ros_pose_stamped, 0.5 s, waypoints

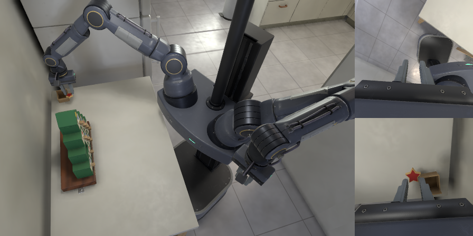R 421 -580 78, -1 1 -100, 88 -47 -1, 25. L 236 322 295, 0 0 -100, 0 -100 0, 25. Base. Camera 637 374 1012, -45 -40 -80, -73 68 7
right_pose: {position: {x: 0.4212, y: -0.5800, z: 0.0776}, orientation: {x: -0.859, y: -0.513, z: 0.000, w: 0.007}}
right_gripper: {position: 0.0252}
left_pose: {position: {x: 0.2356, y: 0.3222, z: 0.2948}, orientation: {x: 1.000, y: 0.002, z: 0.002, w: 0.000}}
left_gripper: {position: 0.0248}
base: {forward: 0.0000, left: 0.0000, turn_left: 0.000}

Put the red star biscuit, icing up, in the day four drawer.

right_pose: {position: {x: 0.4417, y: -0.6443, z: 0.0614}, orientation: {x: -0.830, y: -0.558, z: -0.001, w: 0.003}}
right_gripper: {position: 0.0229}
left_pose: {position: {x: 0.2357, y: 0.3222, z: 0.2948}, orientation: {x: 1.000, y: -0.002, z: 0.001, w: 0.002}}
base: {forward: -0.0001, left: 0.0002, turn_left: 0.000}
